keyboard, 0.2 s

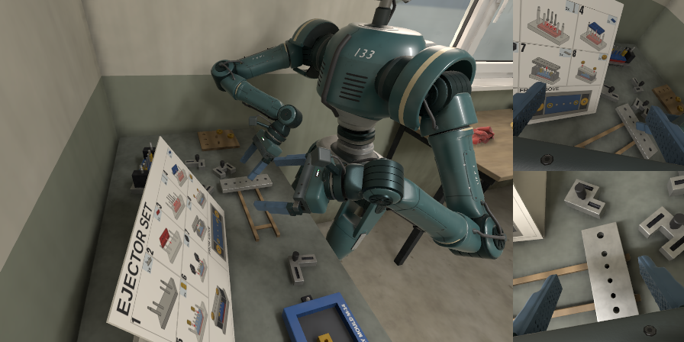R 8 485 692, -56 81 -18, -29 1 96, 85. L 55 331 424, -81 40 43, 34 -28 90, 110. Base. Camera 1424, 4 58 81, 100 -7 0

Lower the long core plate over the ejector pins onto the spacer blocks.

B 0 -9 0.2
